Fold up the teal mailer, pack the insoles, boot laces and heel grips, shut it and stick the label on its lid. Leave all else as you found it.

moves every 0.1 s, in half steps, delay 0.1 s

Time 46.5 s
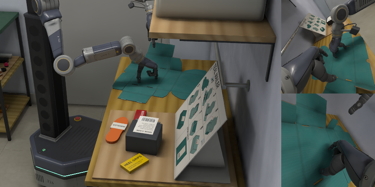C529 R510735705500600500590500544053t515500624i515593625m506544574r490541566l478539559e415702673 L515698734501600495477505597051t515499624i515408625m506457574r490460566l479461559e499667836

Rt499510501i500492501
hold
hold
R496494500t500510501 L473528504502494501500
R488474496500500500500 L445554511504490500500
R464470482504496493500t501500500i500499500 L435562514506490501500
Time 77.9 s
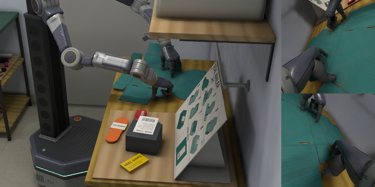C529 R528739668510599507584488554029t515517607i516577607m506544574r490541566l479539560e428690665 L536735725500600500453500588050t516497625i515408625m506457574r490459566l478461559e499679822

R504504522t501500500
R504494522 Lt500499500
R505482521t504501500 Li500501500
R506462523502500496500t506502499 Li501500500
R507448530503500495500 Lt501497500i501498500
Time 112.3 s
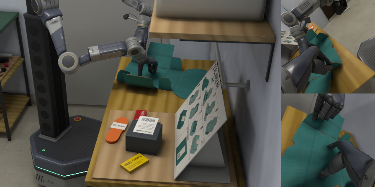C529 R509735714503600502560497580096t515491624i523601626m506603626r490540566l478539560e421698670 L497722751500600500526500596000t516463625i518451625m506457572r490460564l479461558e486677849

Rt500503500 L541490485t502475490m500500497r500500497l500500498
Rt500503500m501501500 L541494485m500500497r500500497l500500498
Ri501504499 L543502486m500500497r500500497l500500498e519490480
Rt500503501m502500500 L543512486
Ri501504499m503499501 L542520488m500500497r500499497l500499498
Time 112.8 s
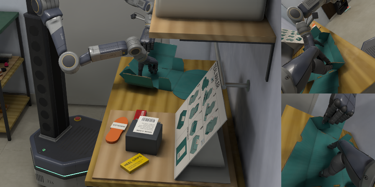C529 R509735714502600501561498579095t516493624i523600626m504605625r490540566l478539560e422697670 L508721747499600500526500596000t516463625i517451625m506457567r490460560l479460554e492675842

Rm503498501 L539530488
Rm504497501 L533538492m500500497l500499498
R495500502496504507500t500501500i500501500m504498501 L521536495m500499498r500499498l500499498
R495462502493518514500m504498501 L507526499
R496430504490528520500t499498500m503496501
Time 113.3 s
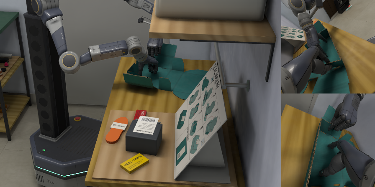C529 R509734714499600499564502577095t516495624i524603625m507605625r490540566l478539560e424696670 L516726744500600500526500597000t514462625i517451625m506456564r490459557l478459551e494676838

R496418507488530519500t499496500m500499500e547456483 Lm500499499r499498499
R491440513487530516500t500496500m499500500e543460490
R486470520487532516500m498501499
R484488523489532517500t500499500 L496512504
R483494525489530517500
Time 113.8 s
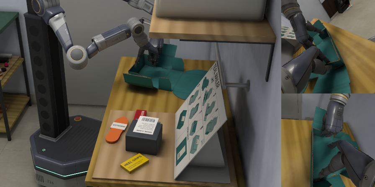C529 R506720716483598492580519557096t515490624i524603625m507604626r490540566l478539560e432689668 L516726744500600500526500597000t514462624i517451625m506455563r490457556l478458551e494676838

R483496525489530517500
R483496525489532517500
R484504523489530517500
R486516520491526513500 Lt505476490
R500534509493518510500
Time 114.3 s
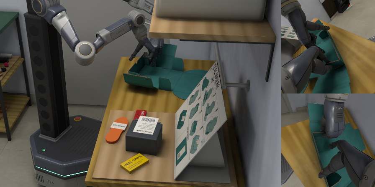C529 R501719723463592490588538527096t515490624i524602625m506604625r490540566l478539560e440686674 L516726744500600500526500597000t514462624i517451625m506455563r490457556l478458551e494676838

R522552496
R526554493
R513542496
R503524499
R496520498t499508503
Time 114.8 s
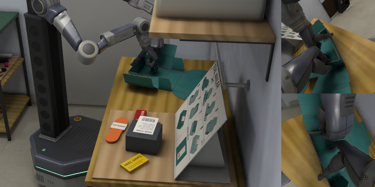C529 R505729723460591490589542521096t516483621i524602625m506602625r490540566l478539560e441687677 L516726744500600500526500597000t514462624i517450625m506455563r490457556l478458551e494676838

Rt499511504m500504501
Rt498513504i500503499
Rt498514505m501506501
Rt498517505i500504499 Lt506476490
R496518496t499519506i500504499m501507501 L500500500500500500500
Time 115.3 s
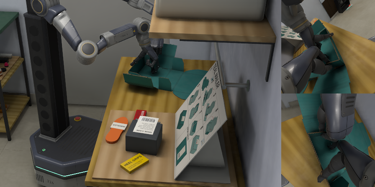C529 R505729724461591490589540521096t516481620i524602626m506600625r490540566l478539560e441688677 L516726744500600500526500597000t514462624i517450625m506455563r490457556l478458551e494677838

Rt498519505m501508500
Rt498519505m500509500
Rt497520505i500499500
Rt497521505m500510500 L501500498500500500500
Rt497522505
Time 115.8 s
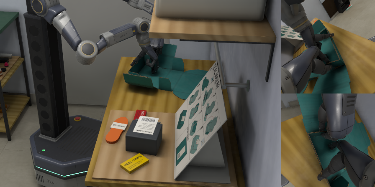C529 R505729724461592490589540520096t516485622i523602625m506601625r490540566l478539560e441688677 L517726744500600500526500597000t515462625i517450625m506455563r490457556l478458551e494676838

Rt497522505m500510499
Rt496523505m500511499 Lt506475490i504520491
Rt496523505 Lt504482494i502514494
Rt496524505 L500500500t501495499i501504499
Rt496524505m501511499 Lt500501500i500499500
Rt499511503i500503499m500501500 Lt500503500i499498500
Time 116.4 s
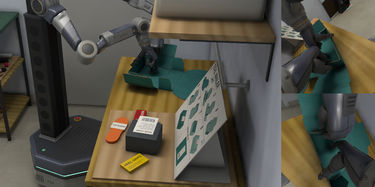C529 R505729724461591490589541520096t515487623i523600626m506603626r490540566l478539560e441687677 L517726744500600500526500597000t515463625i518449626m506455563r490457556l478458551e494676837

Rt500510503i500501500m500497500r500500498l501500498 Lt501503499i500497500
Rt500508503r500500497 Lt501503499i499494500m500500501
Rt500508502i500502499l501500497 Lt501507499i498482501m500501505r500501502l500501501
Rt500509503m500501500r500500497 Lm500502507r500502506l501502505
R493518496501500503500t500507502i500503499m500502500l500500498 Lt500504500i499492500m500500505r500502504l500502504
